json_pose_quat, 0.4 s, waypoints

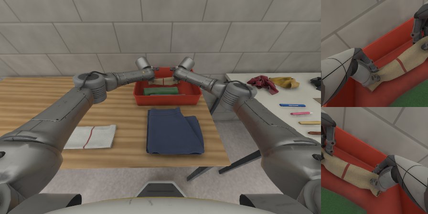R 887 -114 51, 9 14 -99, 100 0 9, 0, tips 18 48 131, 26 63 136, 5 63 136, -11 56 131. L 891 62 50, 8 -14 -99, -100 3 -9, 1, tips 16 -36 135, 25 -52 135, 9 -53 136, -11 -51 132. Base. Head 0 49. Camera 136 0 566, 66 0 -75, 0 -100 0
{"right": {"position": [0.887, -0.114, 0.051], "rotation": [0.019, -0.701, -0.709, -0.082], "gripper": 0.000, "thumb": [0.018, 0.048, 0.131], "index": [0.026, 0.063, 0.136], "middle": [0.005, 0.063, 0.136], "ring": [-0.011, 0.056, 0.131]}, "left": {"position": [0.891, 0.062, 0.050], "rotation": [0.018, 0.692, -0.717, 0.079], "gripper": 0.001, "thumb": [0.016, -0.036, 0.135], "index": [0.025, -0.052, 0.135], "middle": [0.009, -0.053, 0.136], "ring": [-0.011, -0.051, 0.132]}, "base": [0.000, 0.000, 0.000], "head": [0.001, 0.848]}

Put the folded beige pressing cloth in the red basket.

{"right": {"position": [0.875, -0.114, 0.042], "rotation": [0.035, -0.700, -0.711, -0.062], "thumb": [0.020, 0.072, 0.119], "index": [0.022, 0.041, 0.127], "middle": [0.005, 0.050, 0.130], "ring": [-0.011, 0.055, 0.131]}, "left": {"position": [0.878, 0.062, 0.042], "rotation": [0.036, 0.690, -0.720, 0.063], "gripper": 0.000, "thumb": [0.021, -0.073, 0.117], "index": [0.019, -0.033, 0.125], "middle": [0.005, -0.041, 0.129], "ring": [-0.011, -0.052, 0.132]}}
